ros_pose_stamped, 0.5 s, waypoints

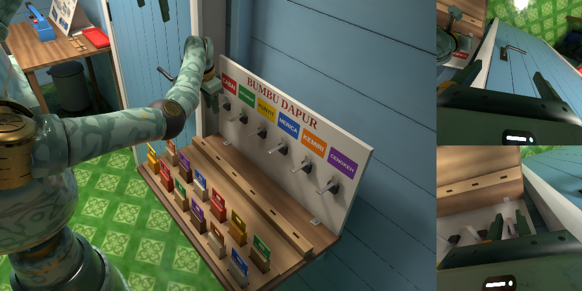R 610 -12 168, 22 0 -98, 0 100 0, 28. L 522 164 445, 18 14 -97, -16 98 11, 110. Base. Camera 98 -777 780, 44 63 -64, 82 -57 0
right_pose: {position: {x: 0.6096, y: -0.0117, z: 0.1685}, orientation: {x: -0.001, y: 0.994, z: -0.002, w: 0.109}}
right_gripper: {position: 0.0278}
left_pose: {position: {x: 0.5222, y: 0.1643, z: 0.4448}, orientation: {x: -0.075, y: 0.991, z: 0.063, w: 0.096}}
left_gripper: {position: 0.1100}
base: {forward: 0.0000, left: 0.0000, turn_left: 0.000}

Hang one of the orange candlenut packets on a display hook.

right_pose: {position: {x: 0.4444, y: -0.0104, z: 0.1233}, orientation: {x: 0.007, y: 0.987, z: -0.002, w: 0.162}}
right_gripper: {position: 0.0725}
left_pose: {position: {x: 0.5220, y: 0.1642, z: 0.4449}, orientation: {x: -0.075, y: 0.991, z: 0.064, w: 0.096}}
base: {forward: 0.0002, left: 0.0000, turn_left: 0.000}
